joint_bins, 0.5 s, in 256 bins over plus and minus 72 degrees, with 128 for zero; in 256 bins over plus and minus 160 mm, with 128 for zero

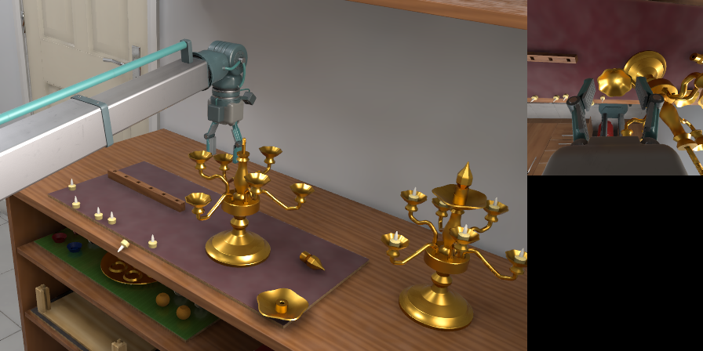R joints -5 98 259 259 -2 -99 -2, 1011 83 193, -2 -4 -100, 12 -99 3, 64. Torso joints 615. Base. Camera 54 -784 721, 72 56 -41, 64 -77 7

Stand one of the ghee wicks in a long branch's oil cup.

123 129 99 99 129 130 135 71 128 128 128 128
